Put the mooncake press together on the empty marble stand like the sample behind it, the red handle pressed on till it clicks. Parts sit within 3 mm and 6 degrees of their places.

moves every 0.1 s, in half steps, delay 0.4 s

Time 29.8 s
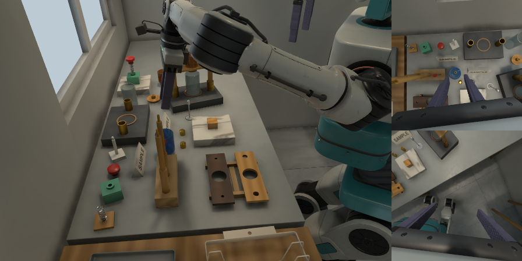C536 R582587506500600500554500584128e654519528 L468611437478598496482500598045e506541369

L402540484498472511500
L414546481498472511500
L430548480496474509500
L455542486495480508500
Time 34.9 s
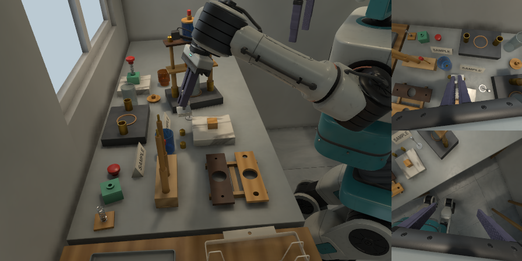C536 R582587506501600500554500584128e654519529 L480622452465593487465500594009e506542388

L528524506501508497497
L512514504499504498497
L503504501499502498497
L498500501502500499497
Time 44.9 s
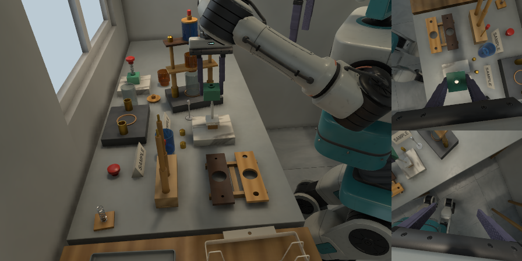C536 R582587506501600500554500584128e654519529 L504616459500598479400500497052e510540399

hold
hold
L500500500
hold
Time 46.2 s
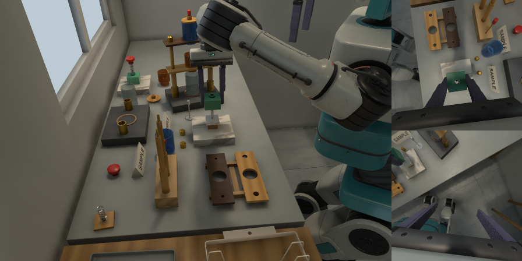C536 R582587506500600500554500584128e654519529 L505626459501598479400500494052e508544400

L500512500
L500508500
hold
hold
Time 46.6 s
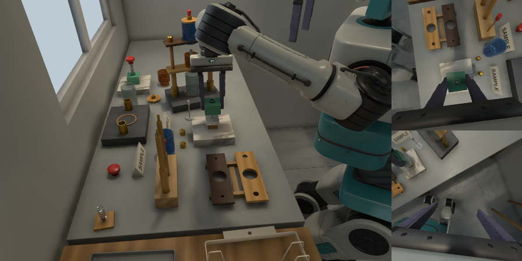C536 R582587506501600500554500584128e654519529 L505631459501598479400500494052e507546400

L500500500
L500496500
L501494502
L501496502
L500504500
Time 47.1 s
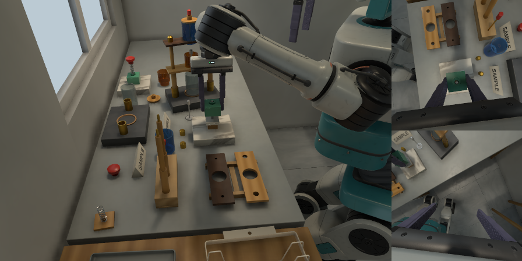C536 R582587506500600500554500584128e654519529 L505631459501598479400499494052e507546400

L498512501
hold
L500502500
hold
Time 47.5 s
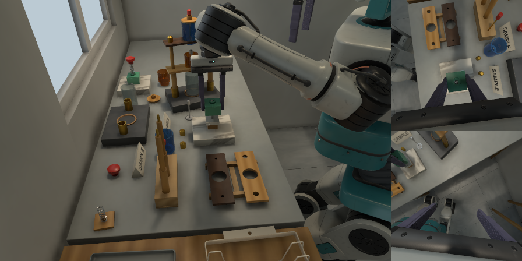C536 R582587506500600500554500584128e654519529 L505631459501598479400500494052e507546400

hold
L500514500e500502504
L500528500e499508506
L500532500e497512507
L500528500
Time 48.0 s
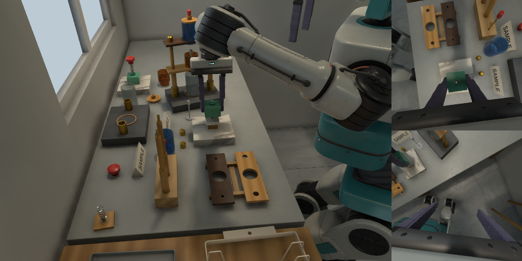C536 R582587506500600500554500584128e654519529 L505632459501598479400500494052e507547400

L500516500
hold
hold
hold
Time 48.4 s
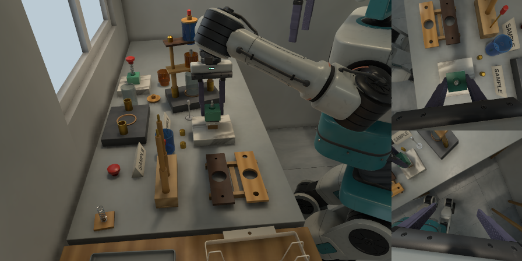C536 R582587506501600500554500584128e654519529 L505637459501598479400500494052e506548401

L500516500
L500530500
L500532500
L500526500500500500527
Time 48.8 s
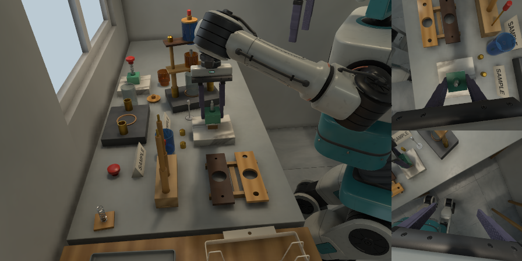C536 R582587506501600500554500584128e654519529 L505639459501598479400500494052e506549402

hold
L500504500
hold
hold
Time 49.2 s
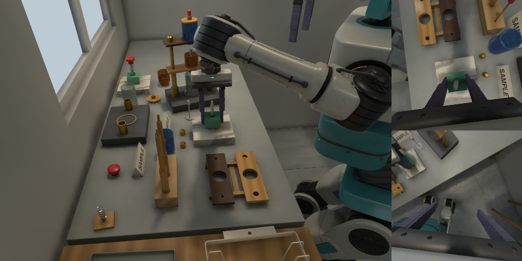C536 R582587506501600500554500584128e654519529 L505645459501598479400500494052e506552403

hold
hold
hold
L500482504
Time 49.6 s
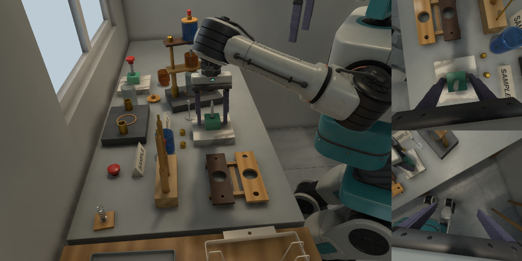C536 R582587506500600500554500584128e654519529 L505646459501598479400500494079e505553403

L499462506500502500500
L493436500502506499500
L486418483502510499500
L478422457503514501500
L470436434503516501500e497464421
L466452417502516499500e497472410
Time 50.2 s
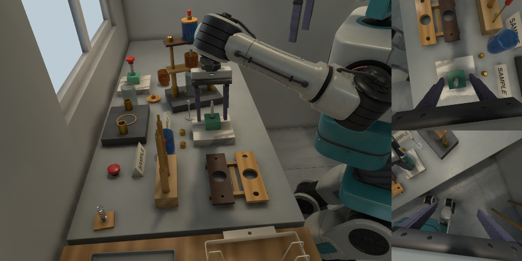C536 R582587506500600500554500584128e654519529 L504640459501598479400500495079e506551403

L465464411502514499500e496486405
L468476416502514499500e500496410
L473484427502514499500e503502422
L481490448502512499500
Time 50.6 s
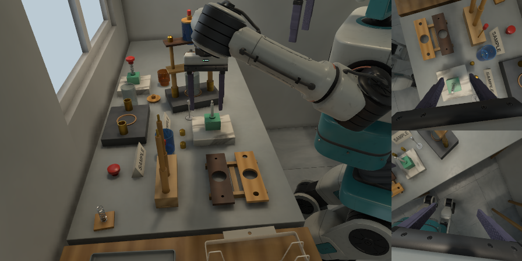C536 R582587506501600500554500584128e654519529 L499624449498598482400499506079e506543390

L488494470500510500500
L494498487
hold
hold
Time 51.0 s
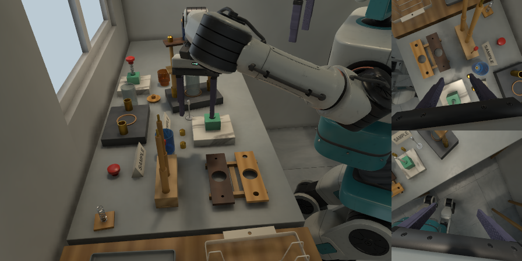C536 R582587506500600500554500584128e654519529 L492619432497599485401500517079e505541370

L483492496497502499467
L464486492496504500500
L439482482494506502500
L419478469494506502500
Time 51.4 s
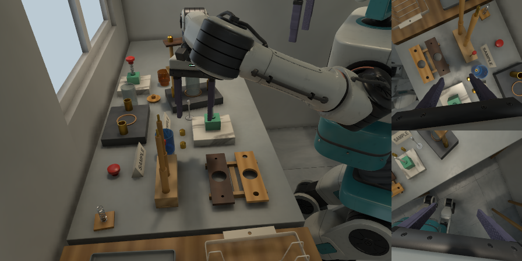C536 R582587506500600500554500584128e654519528 L491619429497599485402500520079e505542366

L409480458494506502500
L408488449494506502500e498506497
L411494443495504503500e497506492
L414500436495504503500e496512490
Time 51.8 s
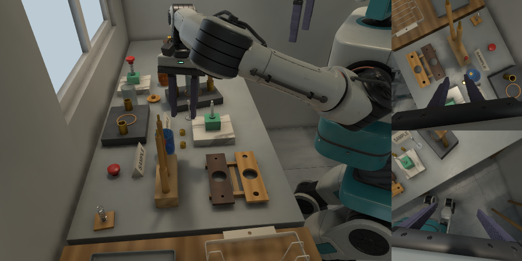C536 R582587506500600500554500584128e654519528 L481615426496598481403500524046e505542367

L420510430495506503500e494516487
L427516426495506503500
L433520422495504503500
L439528420495504503500
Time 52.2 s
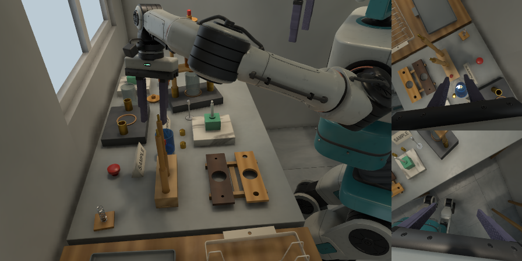C536 R582587506500600500554500584128e654519528 L461613415494597478404500527046e504544366

L447534417495506503500
L452538414495506503500e497534466
L458542413495504503500
L467548414494504502500
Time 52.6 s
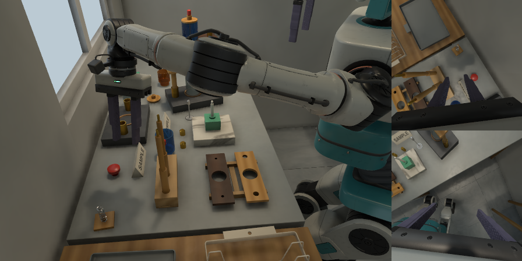C536 R582587506500600500554500584128e654519529 L445617398492596475405501530046e503548362

L477548422494506502500e504536462
L483546433495506503500
L489536453
L494524473497502502500
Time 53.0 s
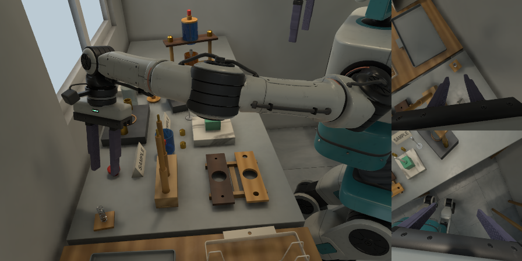C536 R582587506500600500554500584128e654519529 L435626379490595472406500534046e502555356

L497512488
hold
hold
hold
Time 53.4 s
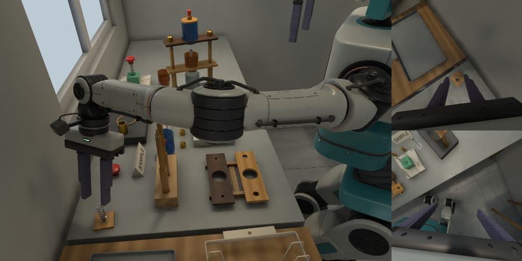C536 R582587506500600500554500584128e654519529 L431634367488594469407500537046e503561349

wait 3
L499516503
L500532504
L500546504
L500550504
L499544503
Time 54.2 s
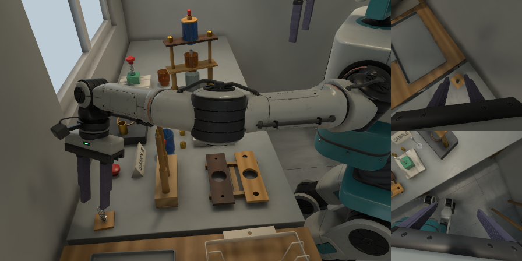C536 R582587506501600500554500584128e654519529 L431636365487594468407500538046e503562348

L500530500
L500516500
hold
hold
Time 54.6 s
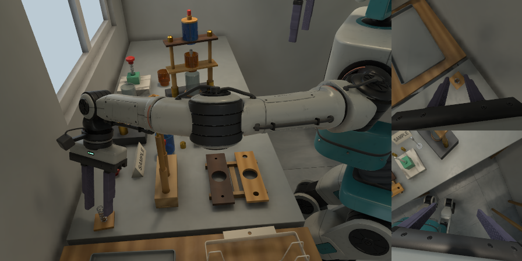C536 R582587506501600500554500584128e654519528 L431645366487594468407500538046e502565349

L500498500500500500465
hold
L500500500
hold
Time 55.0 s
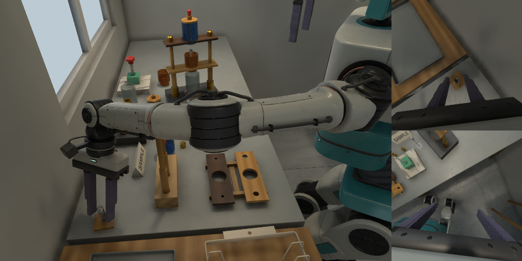C536 R582587506500600500554500584128e654519528 L431649366487594468407500538046e502567350

hold
hold
hold
hold
L500500500500500500494
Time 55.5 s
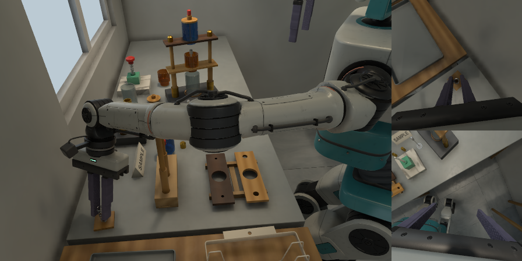C536 R582587506501600500554500584128e654519528 L431649366487594468407500538022e502567350

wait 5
L500482500
L501462502500502500500
L502438511500512500500
L506424525500520500500
L514420548500526500500
L520426568499528498500
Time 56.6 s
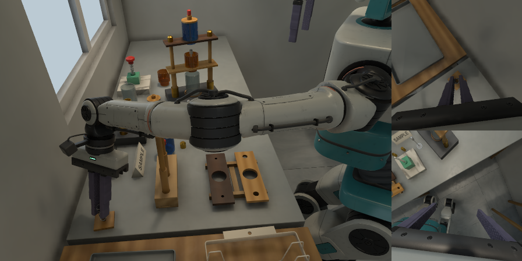C536 R582587506501600500554500584128e654519528 L431646367487594468407500538015e502567350

L526436578499526498500e500466519
L533446586500526500500e502466518
L540454588500526500500
L543460589500524500500
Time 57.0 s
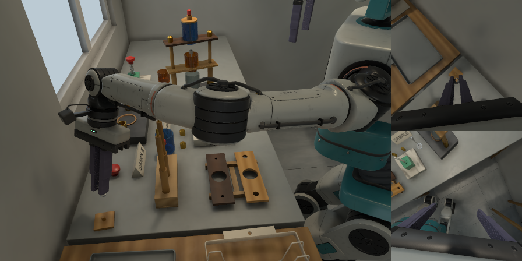C536 R582587506501600500554500584128e654519528 L433632372482594471413499550015e504561347

L545464590500522500500
L551468588501522497500
L556474588501524497500
L558480587500524500500e499476536
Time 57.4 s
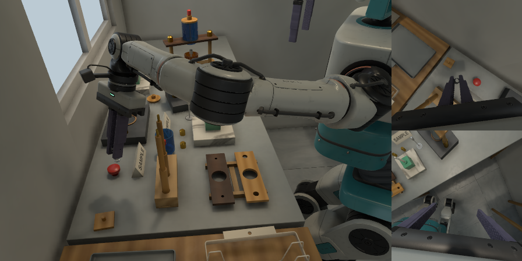C536 R582587506501600500554500584128e654519528 L440620391477594474426500567015e504554351

L562482586500522500500e502474537
L565484584502522499500e500480540
L569490582501524497500e500484540
L569494579502524499500e501484542
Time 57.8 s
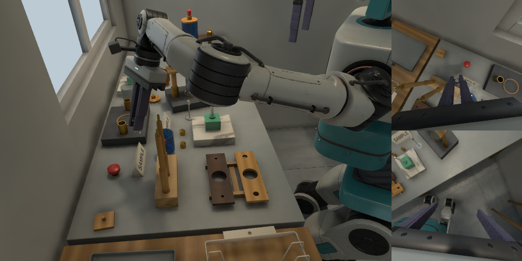C536 R582587506501600500554500584128e654519528 L453612412472594479440500580015e504550358

L573496577500524500500e502486544
L576498575500524500500e504486547
L580504573502526499500e504488547
L582508569502528499500e506490546
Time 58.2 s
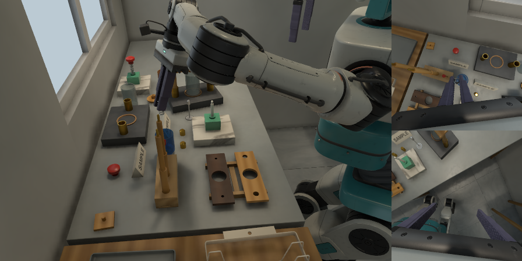C536 R582587506501600500554500584128e654519528 L468609431469594484456500590015e504545367

L583514563501528497500e506492546
L582518557499530498500
L566520543500530500500
L544520529502524499500
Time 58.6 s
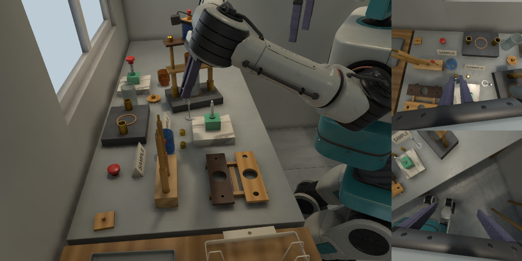C536 R582587506501600500554500584128e654519528 L485609447466594491474500597015e505541377

L524514515501518497500
L510508508500512500500
L502508503500506500500
L500510500
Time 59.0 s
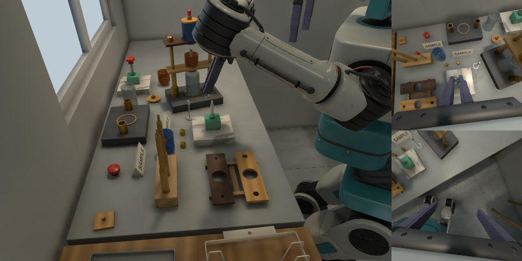C536 R582587506500600500554500584128e654519528 L501613458465594498495500600015e506540386

L499508498
hold
hold
hold
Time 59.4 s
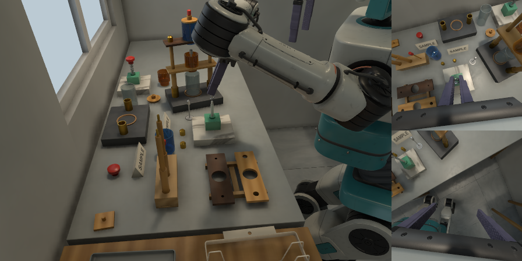C536 R582587506501600500554500584128e654519529 L503615460466594501503500600015e506541388

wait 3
L500506500
L501514502
L501518502
L500518500
L500518500
L500518500
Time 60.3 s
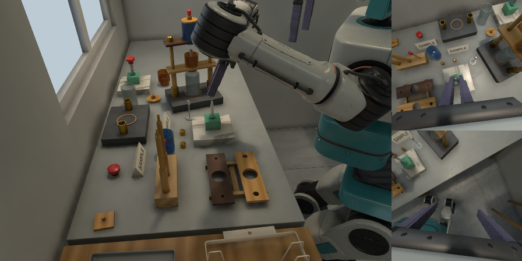C536 R582587506500600500554500584128e654519529 L503616459466594501503500600015e505542387

hold
hold
L500500500
hold
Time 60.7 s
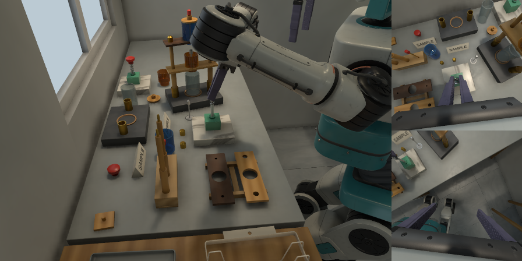C536 R582587506500600500554500584128e654519529 L504620460466594501503500600015e505544388

L500502500
L500514500
L500528500
L500538500
L500542500
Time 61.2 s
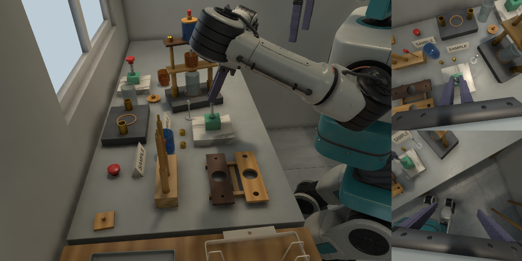C536 R582587506501600500554500584128e654519529 L504622460466594501503500600015e505544389

L500536500
L500524500500500500530
L500510500
hold
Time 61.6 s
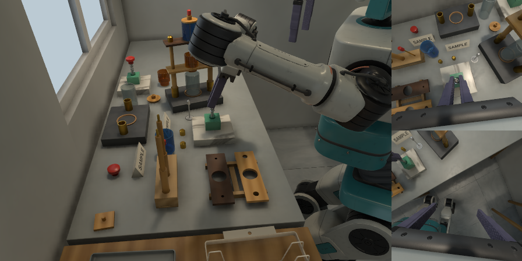C536 R582587506501600500554500584128e654519529 L503628460466594501503500600015e504547389

L500502500
hold
hold
hold
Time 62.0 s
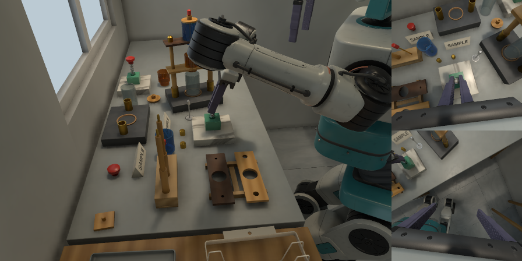C536 R582587506500600500554500584128e654519529 L504633460466594501503500600015e503549391

hold
L504482500e504486495
L501466494e506478487
L468466483501502497500e498490463
L427480468500502493517e491504442
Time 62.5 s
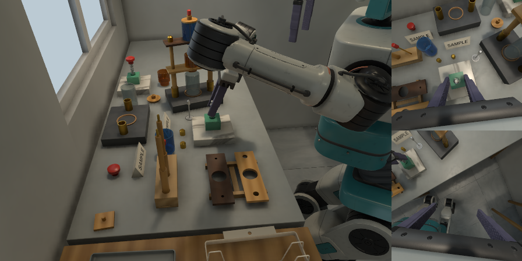C536 R582587506501600500554500584128e654519529 L504633460466594501503500600045e503550391

L407492458500500493500
L404500454500500496500
L405506451
L407510450499500498500
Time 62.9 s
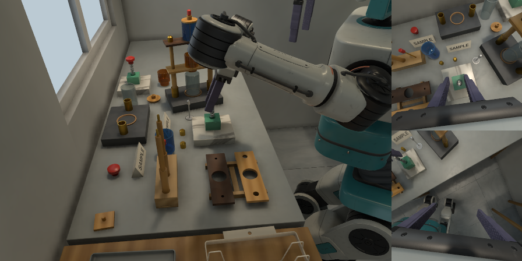C536 R582587506500600500554500584128e654519529 L499627457467594501504500600045e503547387

L407514448501500497500
L410516444501500497500
L411518443501500497500
L413520442499500498500e500516474
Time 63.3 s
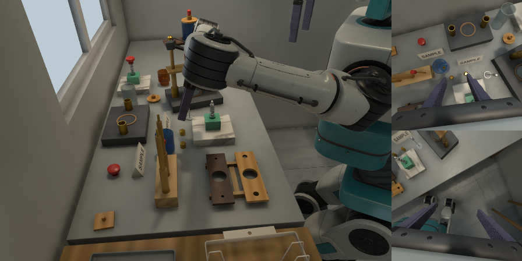C536 R582587506500600500554500584128e654519529 L478627447471596501504500600062e501551373

L416520439499500498500e500514478
L418522438501502497500
L420528437501502497500
L423530435499500498500
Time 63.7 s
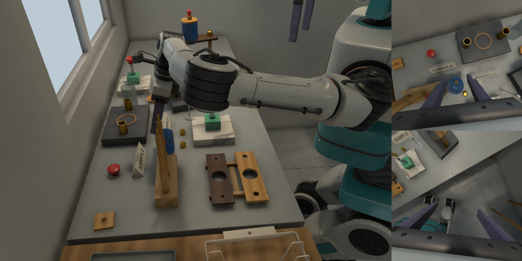C536 R582587506500600500554500584128e654519529 L460631436474596501504500600062e500557364

L431530440499500498500
L441530448499500498500
L460528464499500498500
L477522479499500498500
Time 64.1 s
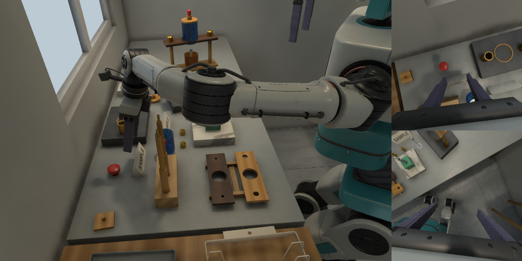C536 R582587506500600500554500584128e654519529 L439637421477597501505500600062e500561360

L489512490
L496504498500500500500
L500500500
hold
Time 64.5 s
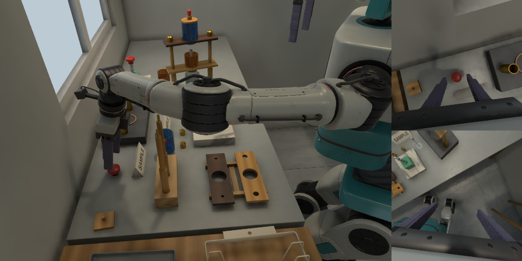C536 R582587506500600500554500584128e654519529 L429643411479598501505500600062e499566361

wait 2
L501510502
L502522503
L502536506
L500540504
